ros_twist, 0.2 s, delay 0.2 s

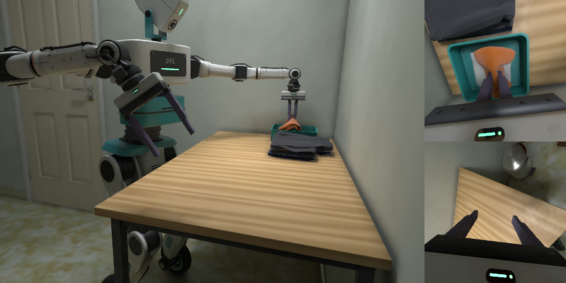R 494 -344 960, 47 30 -83, -70 -44 -56, 100. L 420 692 890, 3 1 -100, -94 -33 -3, 17. Base. Camera 997 -857 1120, -58 79 -22, 80 59 2

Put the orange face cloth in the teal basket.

right_twist: {linear: {x: 0.000, y: 0.000, z: 0.000}, angular: {x: 0.00, y: 0.00, z: 0.00}}
right_gripper: {position: 0.100}
left_twist: {linear: {x: 0.034, y: 0.010, z: -0.031}, angular: {x: 0.01, y: -0.09, z: 0.01}}
left_gripper: {position: 0.010}
cmd_vel: {linear: {x: 0.000, y: 0.000}, angular: {z: 0.00}}
